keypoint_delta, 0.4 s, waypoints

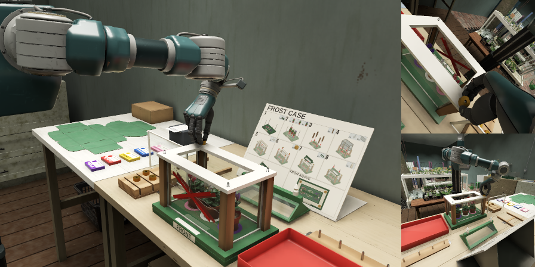R 8 353 1052, 0 100 1, -55 1 -83, 17, tips 17 31 124, 24 64 125, 6 62 124, -10 42 56, -22 42 51. Base. Camera 565, 0 30 95, 100 -1 0

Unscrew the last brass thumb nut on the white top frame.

R499499502472501487528501507t500521493i498490496m501493497r500502499l501500500 B500500500
